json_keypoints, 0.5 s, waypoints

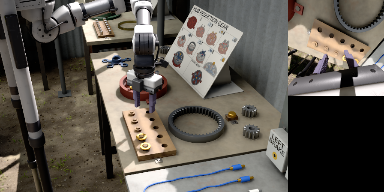R 449 -388 107, 0 0 -100, 40 -92 0, 51. Base. Camera -37 -1267 726, 42 76 -50, 87 -49 -1
{"arm": {"points": [449.6, -387.4, 227.5, 435.1, -355.0, 107.4, 463.8, -420.4, 107.5]}, "base": [0.0, 0.0, 0.000]}

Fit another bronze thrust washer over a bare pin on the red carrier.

{"arm": {"points": [405.1, -442.2, 199.3, 388.5, -410.3, 78.9, 422.8, -476.3, 79.7]}, "base": [-0.1, 0.0, 0.000]}
